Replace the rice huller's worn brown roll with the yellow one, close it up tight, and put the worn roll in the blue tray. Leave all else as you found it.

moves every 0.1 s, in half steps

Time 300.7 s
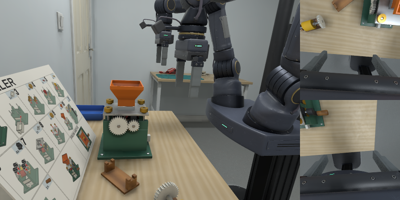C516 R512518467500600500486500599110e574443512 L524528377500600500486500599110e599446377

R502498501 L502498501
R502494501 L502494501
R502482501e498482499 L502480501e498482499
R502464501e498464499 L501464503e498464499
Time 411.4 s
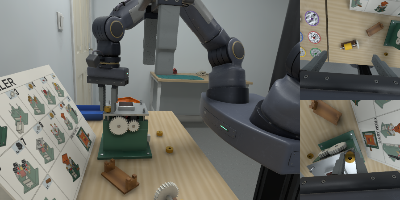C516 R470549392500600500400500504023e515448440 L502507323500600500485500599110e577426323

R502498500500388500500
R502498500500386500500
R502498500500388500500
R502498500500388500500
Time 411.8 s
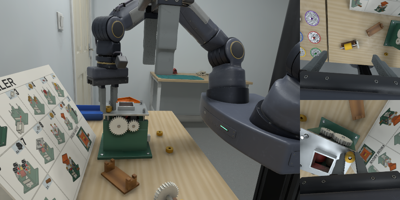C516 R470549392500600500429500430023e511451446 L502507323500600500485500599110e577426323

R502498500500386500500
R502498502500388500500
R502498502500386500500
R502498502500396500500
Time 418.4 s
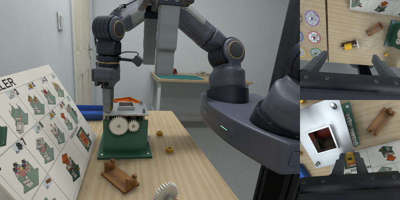C516 R470549392500600500495500400024e508455451 L502507323500600500485500599110e577426323

R502498502500434500500
R502498502500474500500
hold
hold
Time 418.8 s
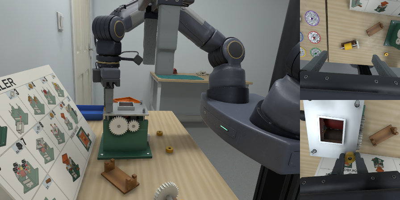C516 R470549392500600500534500406024e507457453 L502507323500600500485500599110e577426323

R502498502500508500512
R502498502500520500500
R502498502500556500500
R502498502500594500500
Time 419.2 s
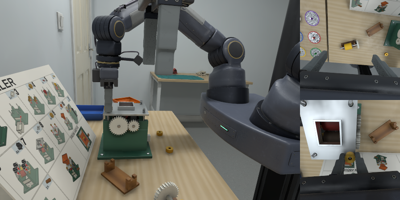C516 R470549392500600500516500401024e507455452 L502507323500600500485500599110e577426323

R502498502500612500500
R502498500500612500500
R502500500500612500500
R502498500500614500500
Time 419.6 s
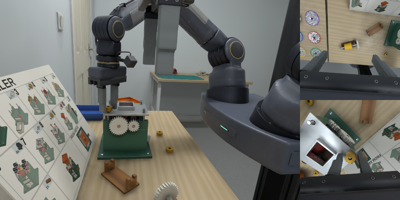C516 R470549392500600500437500422036e511451447 L502507323500600500485500599110e577426323

R502498502500612500500
R500498502500614500500
R502500502500614500500
R502498500500612500500
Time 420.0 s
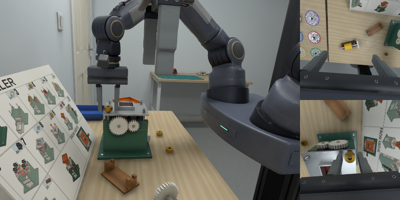C516 R470549392500600500400500494036e514448441 L502507323500600500485500599110e577426323

R502498500500612500500
R502498502500612502500
R502498502500612502500
R502498502500612500500
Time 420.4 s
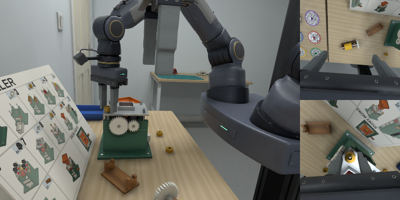C516 R470549392500600500421500562036e518445435 L502507323500600500485500599110e577426323

R502500502500614500500
R502500502498614500500
R502498502498612500500
R502498502500614500500
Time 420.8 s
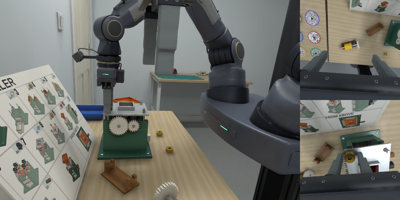C516 R471549392500600500504500600036e523444428 L502507323500600500485500599110e577426323

R502498502500614500500
R502498502500612500500
R502500502500612500500
R502500500500614500500
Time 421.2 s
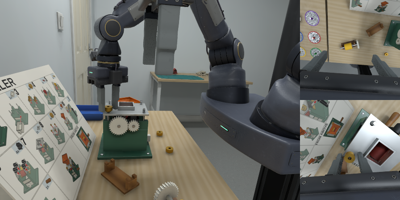C516 R471549392500600500576500565036e527444421 L502507323500600500485500599110e577426323

R502498502500614500500
R502498502500612500500
R500500502500610502500
R500500502500604502476
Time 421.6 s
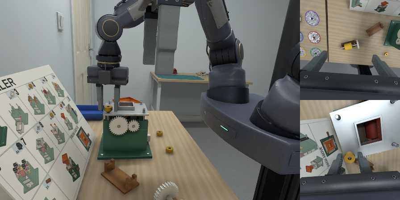C516 R471549392500600500600500496036e531445413 L502507323500600500485500599110e577426323

R502498502500562500500
R502498502500510500500
R502498502500454500500
R502498502500412500500
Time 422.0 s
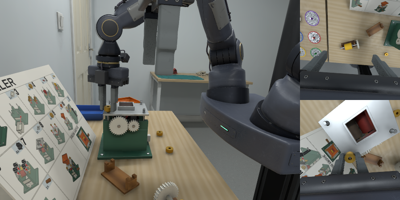C516 R470549392500600500596500474025e532445411 L502508323500600500485500599110e577426323

R502498502500394500500
R502498502500390500500
R502498502500390500500
R502498502500392498500
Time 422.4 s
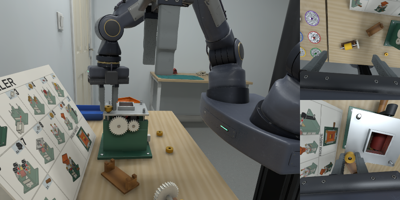C516 R470549392500600500586500551025e528444419 L502507323500600500485500599110e577426323

R502498502500390498500
R502498502500390500500
R502498502500390500500
R502498502500392500500
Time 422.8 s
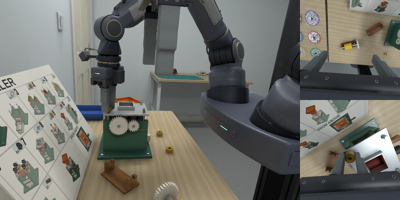C516 R470549392500600500532500595025e523444427 L502507323500600500485500599110e577426323

R502498502500392500500
R502498502500388500500
R502498502502390500500
R502498502502392500500
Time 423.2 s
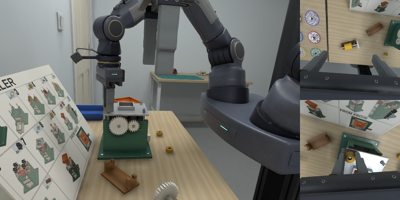C516 R470549392500600500453500588025e519445434 L502507323500600500485500599110e577426323

R502498502500390500500
R502498502500392500500
R502498502502392500500
R502498502500394500500
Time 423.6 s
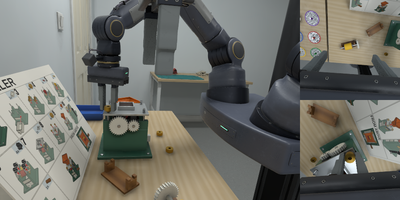C516 R470549392500600500404500526025e515447440 L502507323500600500485500599110e577426323

R502498502500392500500
R502496502500390500500
R502494502500390500500
R502496500500398500500
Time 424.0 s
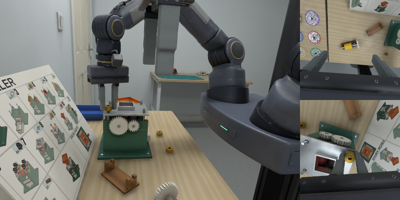C516 R470548392500600500420500440025e512450446 L502507323500600500485500599110e577426323

R502498500500436500500
hold
hold
R502498502500500500500
hold
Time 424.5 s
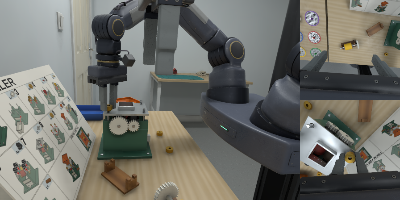C516 R471548392500600501440501420025e510452447 L502507323500600500485500599110e577426323

hold
R502482500500504502500
R500468502500508502500
R498464510498512500500
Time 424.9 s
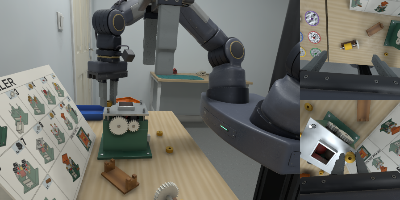C516 R470544392500600500437500422025e512450448 L502507323500600500485500599110e577426323

R495472524500514500500
R486486551500518500500
R477500575500522500500
R469506591500526500500
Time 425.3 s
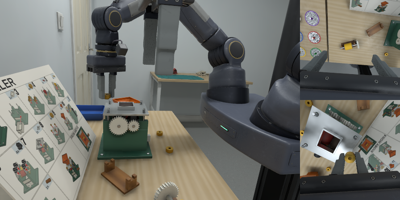C516 R466542404500600500426500432025e514447454 L502507323500600500485500599110e577426323

R467508597500526500500
R467520595500528500500
R471536587500530500500
R477558575500530500500
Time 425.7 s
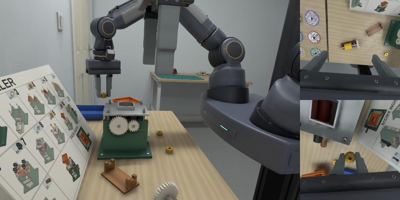C516 R459548423500600500414500450025e513448463 L502507323500600500485500599110e577426323

R480574565500528500500
R482584555500528502500
R484586549500528502500
R489588538500526500500
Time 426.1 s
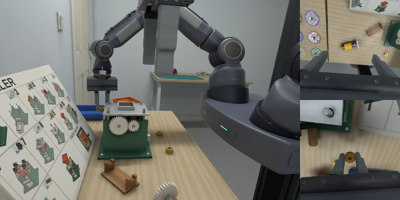C516 R455567435500600500405500469025e508456466 L502507323500600500485500599110e577426323

R493590526500526500500
R497578514500522502500
R500562506500516502500
R502540502500512502500
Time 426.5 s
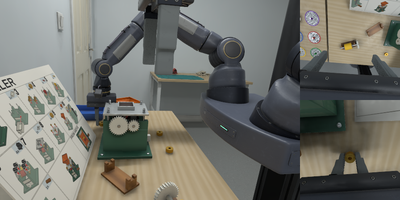C516 R455583437500600500401500483025e502466464 L502507323500600500485500599110e577426323

R502526500500508500513
hold
hold
hold
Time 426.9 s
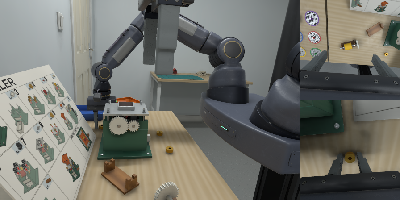C516 R455585437500600500401500486038e501468464 L502507323500600500485500599110e577426323

hold
hold
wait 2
R502484500
R502466500500500500532
